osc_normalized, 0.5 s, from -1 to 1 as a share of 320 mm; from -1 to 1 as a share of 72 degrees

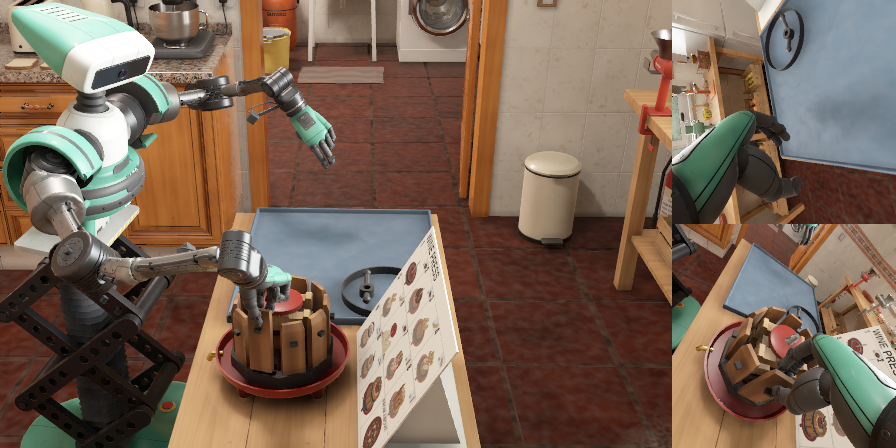R 541 -416 196, 1 4 -100, 16 99 4, 7, tips 15 34 124, 24 56 125, 7 56 126, -10 43 56, -22 42 51. L 510 299 212, 21 51 -83, -68 69 25, 52, tips 15 -13 125, 24 -80 126, 7 -81 126, -10 -40 66, -22 -39 60. Base. Camera 900 -1619 1030, -16 87 -46, 98 18 0

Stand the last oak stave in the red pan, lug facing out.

[0.006, 0.019, -0.021, -0.004, -0.010, -0.011, 1.00, 0.000, 0.000, 0.000, 0.000, 0.000, 0.000, 0.000, 0.000, 0.000, 0.000, 0.000, 0.000, 0.000, 0.000, 0.000, 0.000, 0.000, 0.000, 0.000, 0.000, 0.000, -0.09, 0.000, 0.000, 0.000, 0.000, 0.000, 0.000, 0.000, 0.000, 0.000, 0.000, 0.000, 0.000, 0.000, 0.000, 0.000, 0.000, 0.000, 0.000]
